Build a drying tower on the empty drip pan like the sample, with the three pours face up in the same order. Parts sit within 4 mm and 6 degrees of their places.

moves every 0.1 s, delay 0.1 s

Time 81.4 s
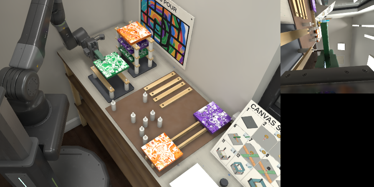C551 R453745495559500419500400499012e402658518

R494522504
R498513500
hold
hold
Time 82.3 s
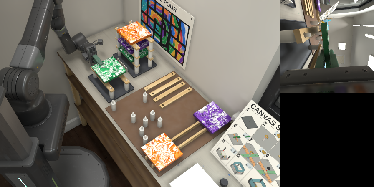C551 R451756496558501419500400499012e402668522

R500514499
R499507499
hold
hold
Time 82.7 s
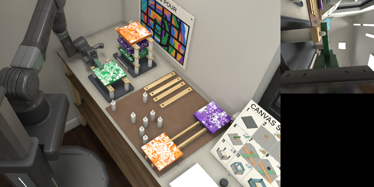C551 R451760496558501419500400499012e402672523

R500499499
R500499499500500499523
hold
R500499499500500500500
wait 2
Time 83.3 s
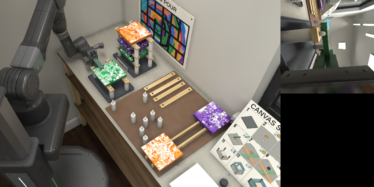C551 R451760496558500419500400499020e402672523

R499500500
hold
hold
hold
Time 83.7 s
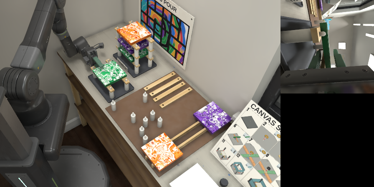C551 R451760496558500419500400499035e402672523

R498499501504500503500
R496499504509500506500
R494499507513500508500
R492500509514500510500
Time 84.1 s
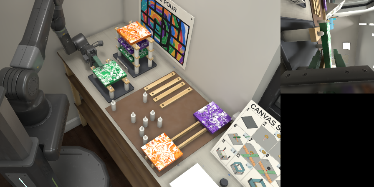C551 R450760498558514420508401488035e400665521

R492499509515500511500
R492498509515500511500
R493495509515500510500
R494490507514500510500
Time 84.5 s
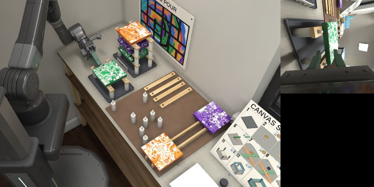C551 R447759503553541426523409466035e398651516

R497482501514500510500
R501476493514500510500
R507482480514500510500
R512492469514500510500
